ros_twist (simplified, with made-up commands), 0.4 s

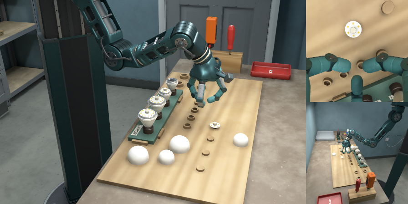R 440 284 83, -1 -1 -100, -26 -97 1, 21, tips 0 -19 136, 16 9 136, -16 9 136. Base. Camera 1313 -286 642, -81 36 -47, 42 91 -3

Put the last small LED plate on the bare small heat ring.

twist: {linear: {x: 0.089, y: 0.040, z: -0.093}, angular: {x: 0.00, y: -0.01, z: -0.15}}
gripper: {position: 0.020}
thumb: {thumb_x: 0.000, thumb_y: 0.000, thumb_z: 0.000}
index: {index_x: 0.000, index_y: 0.000, index_z: 0.000}
middle: {middle_x: 0.000, middle_y: 0.000, middle_z: 0.000}
cmd_vel: {linear: {x: 0.000, y: 0.000}, angular: {z: 0.000}}
